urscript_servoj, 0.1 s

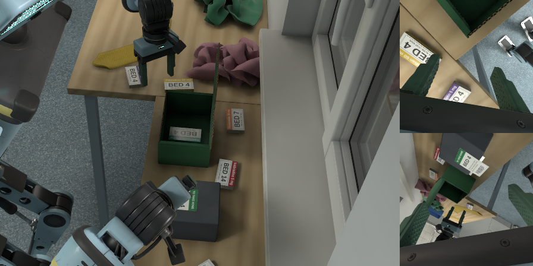R joints 85 63 -30 114 111 -84 97, 465 -246 236, 11 68 -73, -72 -45 -53, 110. L joints 118 67 -86 131 89 -88 10, 401 273 105, 4 -6 -100, -81 -58 0, 72. Torso joints 341. Base. Camera 499 -869 1070, 2 70 -72, 100 4 6
servoj([1.4874, 1.1027, -0.5304, 1.9974, 1.9390, -1.4724, 1.6869]) # right
rq_move(0) # right
servoj([2.0603, 1.1738, -1.4994, 2.2903, 1.5530, -1.5275, 0.1691]) # left
rq_move(88) # left
set_torso([0.341])
set_base([0.000, 0.000, 0.0000])

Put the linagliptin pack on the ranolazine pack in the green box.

servoj([2.0279, 1.3205, -1.5019, 2.3478, 1.5459, -1.5325, -0.0595]) # left
